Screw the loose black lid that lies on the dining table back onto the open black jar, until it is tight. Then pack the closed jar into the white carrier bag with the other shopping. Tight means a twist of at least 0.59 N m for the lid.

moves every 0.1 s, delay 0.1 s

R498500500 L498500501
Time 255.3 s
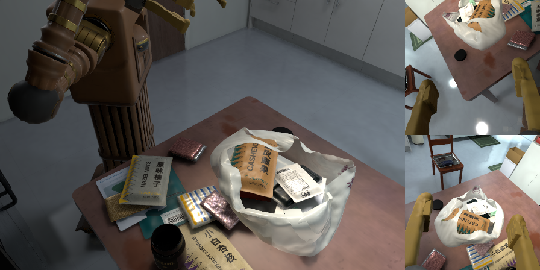C541 R494566423588547496493504400100e409595387 L508604532534556425406515468100e446541631

R497505497503502501500
R496515491507506504500
R495529482513511508500
R493542473517516511500
R491553467520519513500
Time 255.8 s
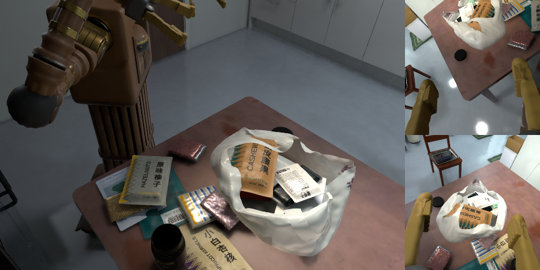C541 R493573419585553494484514402100e407598387 L508604532534556425406515469100e446542631

R489559463520521514500
R488562462518521515500
R487562461515520515500
R486562461511518515500
R486561461508517514500
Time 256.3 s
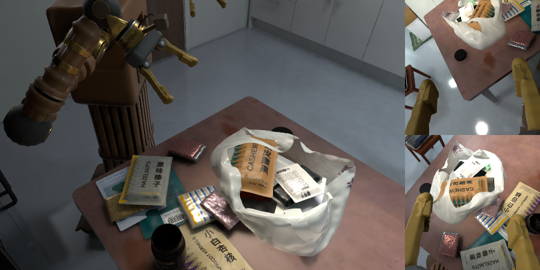C541 R489599403569572487451532419100e400611387 L508604532534556425406515469100e446542631

R485561461505516513500
R484560461502515512500
R483560460498514511500
R482559459495514510500
R481559459492513508500
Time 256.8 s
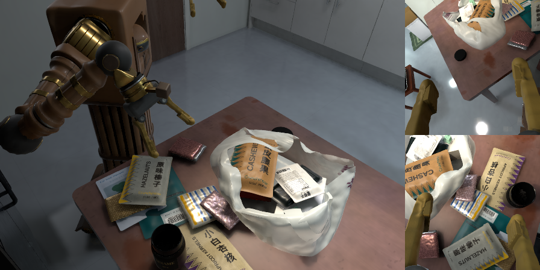C541 R483627385550584477428525435100e390621391 L508604532534556425406515469100e446542631

R481558459489512507500
R481556459486511505500
R482554461483510504500
R483546466483508502500
R486537473485506500500
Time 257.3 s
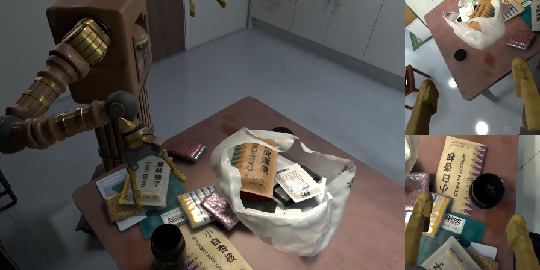C541 R475652368535582454416506446100e379626396 L508604532534556425406515469100e446542631

R491523482490504499500
R495511491494502499500
R498503497
hold
hold
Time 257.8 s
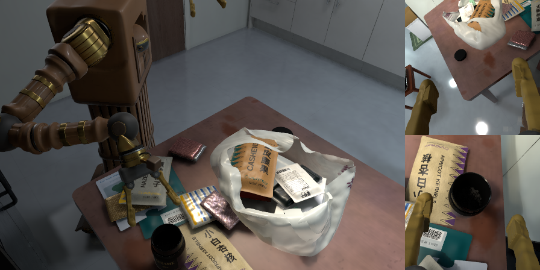C541 R472661361533575443413500450100e375626398 L508604532534556425406515469100e446542631

hold
hold
hold
R498498500
hold
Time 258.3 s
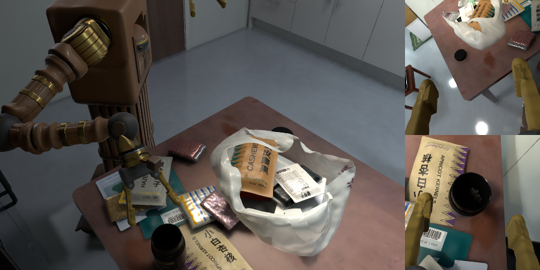C541 R472661361533575443413500450100e375626398 L508604532534556425406515469100e446542631

hold
hold
R501507498e518497491
R504515494
R508526489
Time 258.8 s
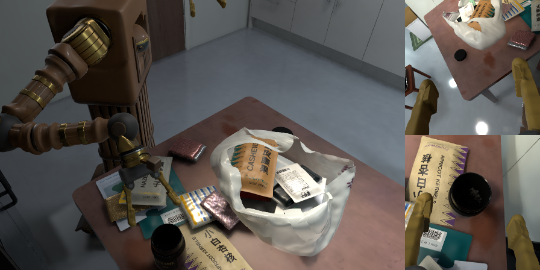C541 R472662361533575443413500450100e375627398 L508604532534556425406515469100e446542631

R510533485
R511537483
R511536482
R510531483
R508525486e530491487
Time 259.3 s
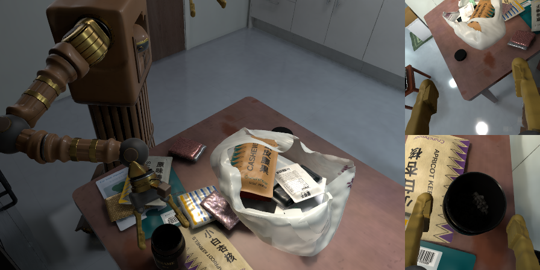C541 R477676354533575443413500450100e380625395 L508604532534556425406515468100e446542631

R506519489
R504514491
R503508494
hold
hold
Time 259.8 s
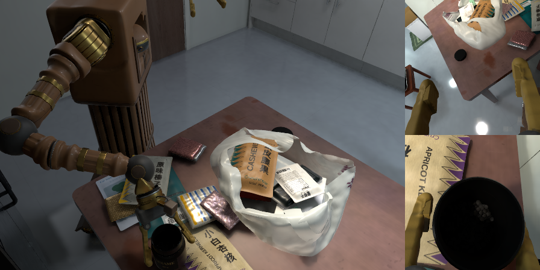C541 R480684349533575443413500450100e386624393 L508604532534556425406515469100e446542631

R498499502501499500460
R498499502501499500460
R498499502501499500460
R499500501500500500500
hold
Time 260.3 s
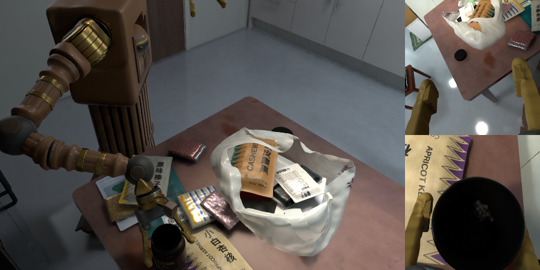C541 R480684349533575443414500449100e386624393 L508604532534556425406515469100e446542631

R499499501500500500460
R498499501500500500490
R498499501500500500490
R498499501500500500490
hold
hold
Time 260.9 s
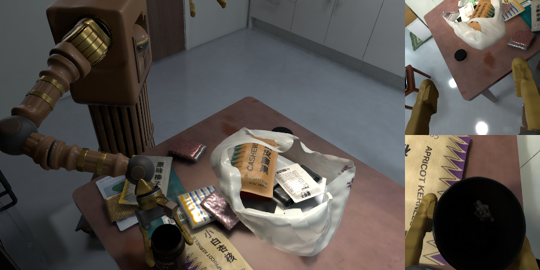C541 R480684349533575443414499450090e386624393 L508604532534556425406515469100e446542631

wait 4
R498499502
hold
hold
hold
R500488506501499500500
R502476511501497500500
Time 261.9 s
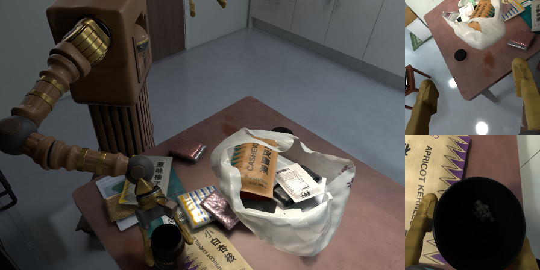C541 R480684349533575443414499450090e386624393 L508604532534556425406515469100e446542631

R505460518501496499500
R507450524500495499500
R510445530500493500500e513493494
R512446536500491500500
R515453544500488500500 L498499500
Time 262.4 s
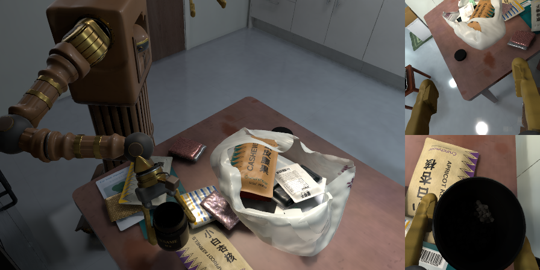C541 R483668357536575445417500445091e384624394 L508604532534556425406515469100e446542631

R517462552500485500500
R520472559500483500500
R521481563501481500500
R522488564501480500500
R521493565501480500500
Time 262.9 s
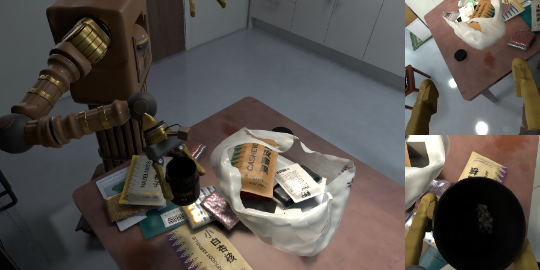C541 R491652379547575454431499428091e388621392 L508604532534556425406515469100e446541631

R521495566501479500500
R521495567501479500500
R521495566501479500500
R521495566500480499500 L498500499
R520495566500480499500 L501508493500503500500
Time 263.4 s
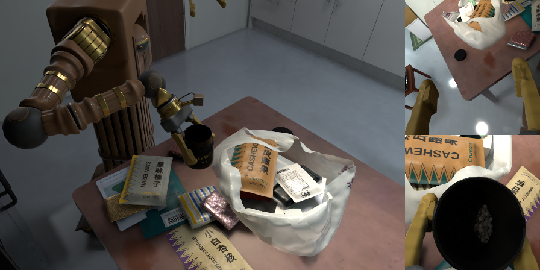C541 R501650407558576471456499410091e399613388 L508604532534556425406515468100e446541631

R520494567501479500500 L504518486499506501500
R520495567501479500500 L509531478498510502500
R521495566501479500500 L511539473497511502500
R520498566500480500500 L511546471496510502500
R520501566500480500500 L509548472495507502500
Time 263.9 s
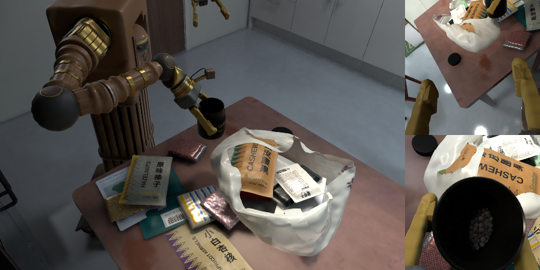C541 R511648436565575489485500401091e421598387 L511614525526556421403513477100e461548629

R519507565500481500500 L507549474493504502500
R519515564501481500500e567481531 L505550476491501502500
R517525560501483500500e565495533 L503552477490498501500
R516534555501485500500e561507533 L502553479489495500500
R514543549501488500500 L500553481488492499500e535578492
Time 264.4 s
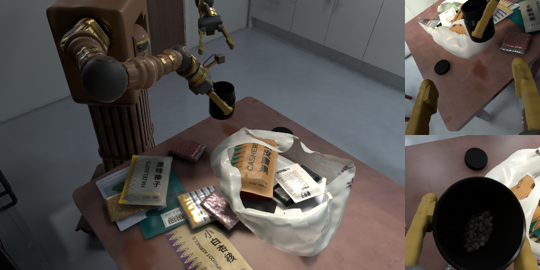C541 R521653463565576508513499401091e447587397 L515636514519549415402507482100e484569624

R512548544500490500500 L498554484487490499500e528583492
R509545536500492500500 L496553486486487498500e521587490
R506538529500494500500 L495551488486485497500
R504529520501496500500 L494548491485484497500
R502523513500497500500 L493544493486484496500
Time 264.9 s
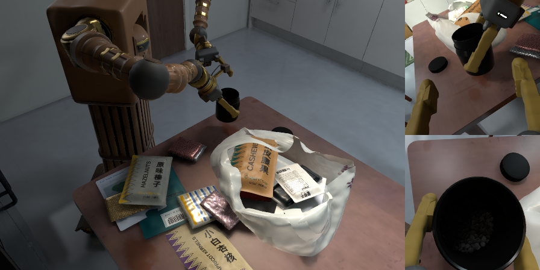C541 R527671481563576517527500404091e466595409 L515659506533532411406504466100e496601619

R500519507500498500500 L493538496487485497500
R499518503 L493530497490487497500
R498518501 L495518499493491498500
R498517500
R498512500
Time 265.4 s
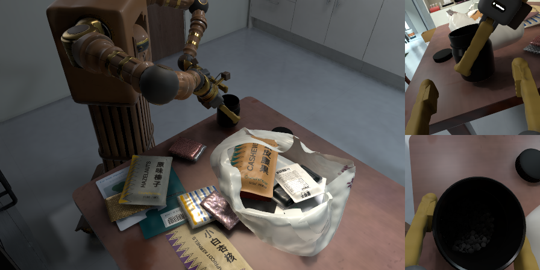C541 R528681485563576519530500404091e470601412 L513675504552515416415500447100e493629615

hold
hold
hold
hold
hold
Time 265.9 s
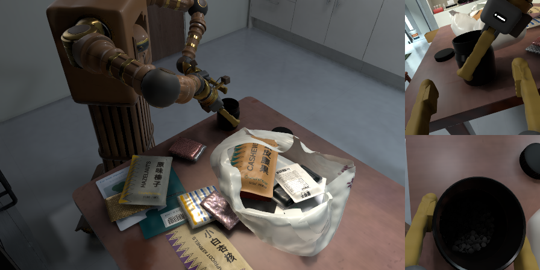C541 R528684485563576519529500404090e471603412 L513676504553514416416500446100e493631615

L497499500
L497498500
hold
hold
L498499500
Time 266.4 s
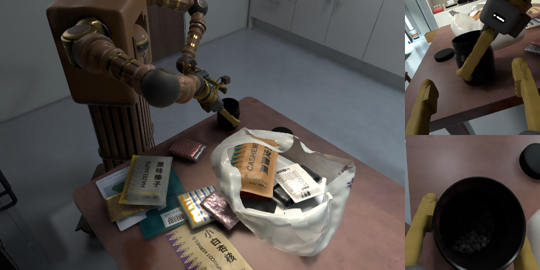C541 R528684485563576519529500404090e471603412 L512675504553514416416500446100e493631615

hold
hold
R498500500500500500510
hold
hold
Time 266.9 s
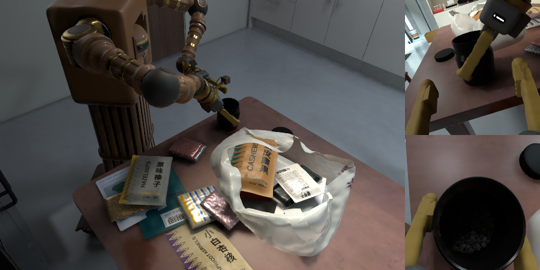C541 R528684485563576519530500404094e471603413 L512675504553514416416500446100e493630615

hold
R497494500
R496484500
R495470500e498484499
R494457499
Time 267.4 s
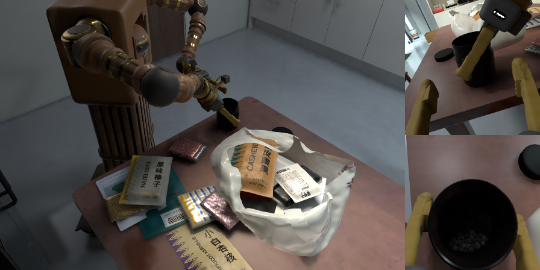C541 R528682485563576519529500404100e470602412 L512675504553514416416500446100e493631615

R499450497500502500500
R508450493500507501500
R519461490500513501500
R530476487500517502500e512484517
R536490486500520502500e519496522
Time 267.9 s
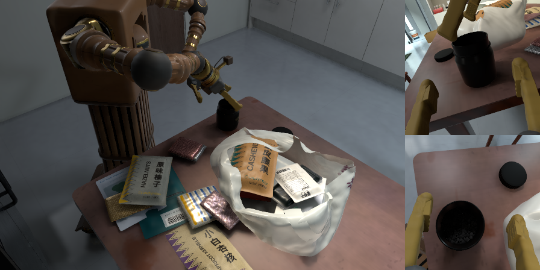C541 R530663482564576515523500403100e467589411 L512675504553514416416500446100e493631615

R539497484499521503500e523502526
R539499485499521503500
R539499484500521502500
R540501484500521502500
R543505482500521502500e525515533
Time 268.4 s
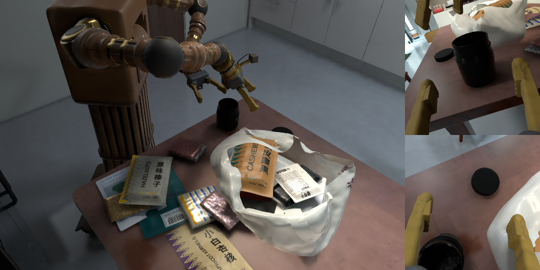C541 R547660476562579495492500400100e474586419 L512675504553514416416500446100e493630615

R544512482499518502500e526522535
R543521483499512501500e523528532
R536525485500507500500e520529529
R526524488e516530523
R515516492
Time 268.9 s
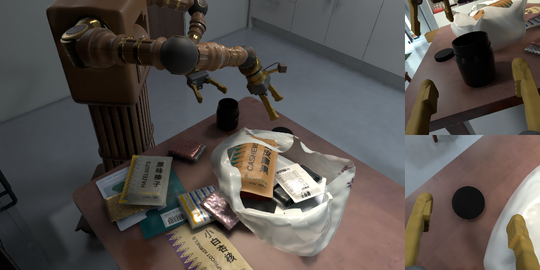C541 R567666468556580481468500405100e482592430 L512675504553514416416500446100e493630615

R506508496
hold
hold
hold
hold
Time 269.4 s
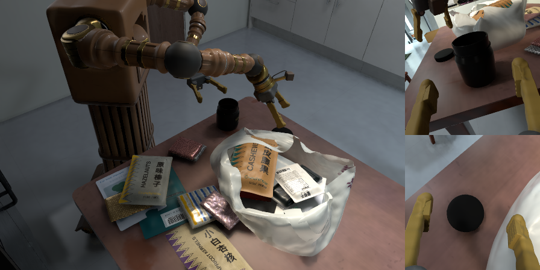C541 R571671466557580481467500405100e483596432 L512675504553514416416500446100e493631615

hold
R497500500
hold
hold
R499508499 L502503493
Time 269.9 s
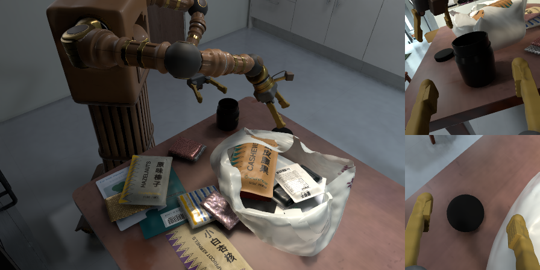C541 R571671466557580481468500405100e483596432 L512675504553514416416500446100e493631615

R502517499 L506507485
R504528499 L513512473
R505533499 L518515466
R504530499e509532520 L521514462e505509473
R502525499e507530518 L521512462e506509459
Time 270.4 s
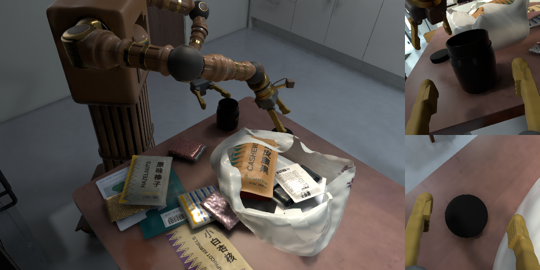C541 R573679466557580481468500405100e485600435 L517679497553514416416500446100e495633607

R500520499e505527515 L520508466
R499519499 L516505470
R498517500 L513503477
R498515500 L509501483
R498510500 L505500490
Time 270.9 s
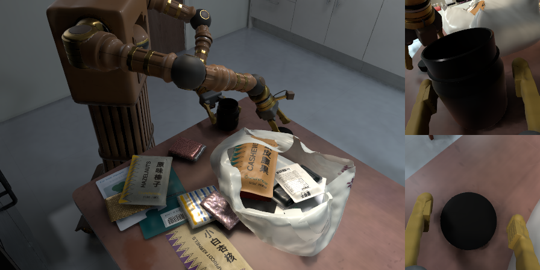C541 R575690465557580481468500405100e486608438 L525684482553514416415500447100e496636593

hold
hold
R496498500499500500460 L498499500500500500460
R496498499499500500460 L498499500500500500460
R497498500500500500460 L498499500500500500460
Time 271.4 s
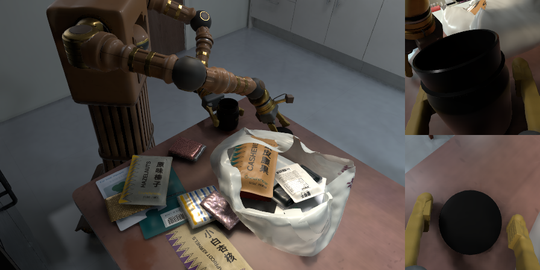C541 R575692465557580481468500405100e487609439 L527684480553514416416500446098e496637590

R497499500500500500460 L498498500500500499490
R497499500500500500490 L498498500500500499490
R496499500500500500490 L498498500500500500490
R496499500500500500490
hold
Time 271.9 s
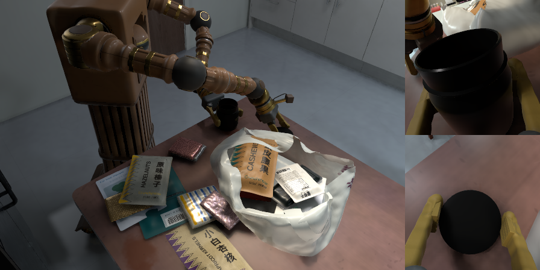C541 R575692465557580480468500405078e487609439 L527684480553514416416500446089e496637590

hold
hold
hold
hold
R497499500
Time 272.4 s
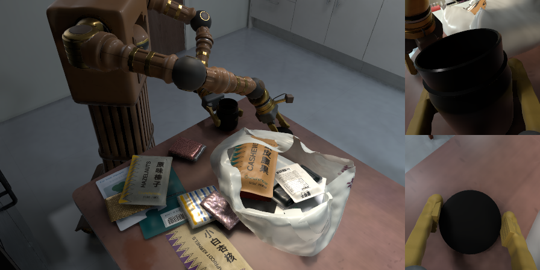C541 R575692465557580481468500405078e487609438 L527684480553514416416500446089e496636590

R498499500
hold
hold
hold
R495490501
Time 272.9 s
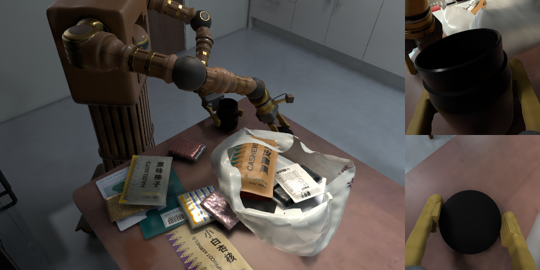C541 R575692465557580480468500405078e487609439 L527684480553514416416500446089e496636590

R493480504
R490465507500499500500e501488501
R487457511500498500500e499483499
R482452516500494500500e498480495
R476453522499489501500e496477494 L498499500
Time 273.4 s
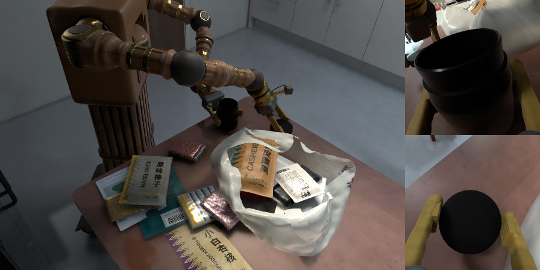C541 R573683467557580481469500405078e486603436 L527684480553514416416500446089e496636590

R472457526499485501500e494478492
R470462529500482501500e494480493
R470466530500480500500e494485493
R470468530500479500500
R470469530500479501500
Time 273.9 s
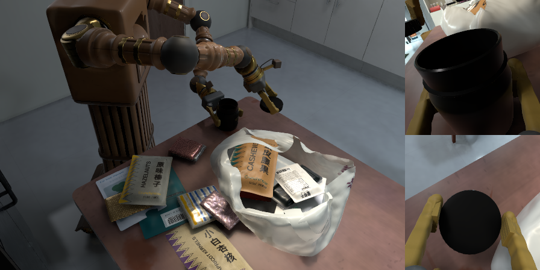C541 R563664479560580494490500400078e481590429 L527684480553514416416500446089e496636590

R471470529500480501500
R475474525500483501500
R479480520500487500500
R486488512500492500500e502502502
R493494506
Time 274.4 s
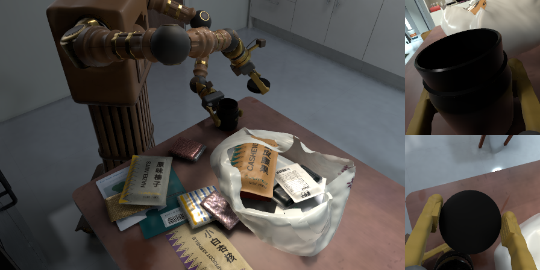C541 R552652490559580511518500402078e476582425 L527684480553514416416500446089e496636590

hold
hold
hold
hold
hold
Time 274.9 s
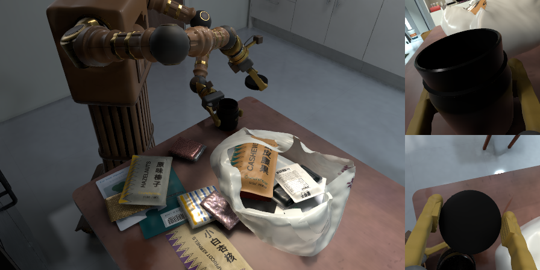C541 R551651492559580512521500402078e476582425 L527684480553514416416500446089e496636590

R497499500
hold
hold
R497500500
hold
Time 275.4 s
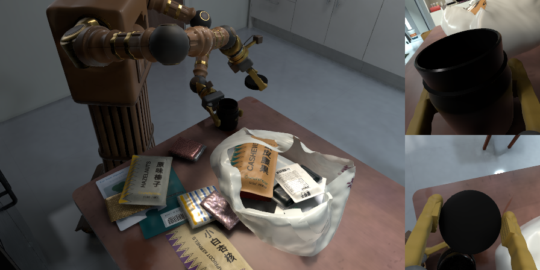C541 R551651492559580512521500402078e476582425 L527684480553514416416500446089e496636590

hold
hold
R488505497500500503500
R477511493499500506500
R461519488498500509500
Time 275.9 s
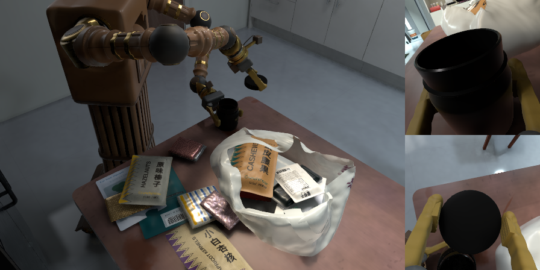C541 R550651492559580512521500402078e476582424 L527684480553514416416500446089e496636590

R452525486497500512500e496509490
R451525486497500512500e497511491
R458523487497500511500e499513493
R471519492498500507500e502511497
R482517496499500504500
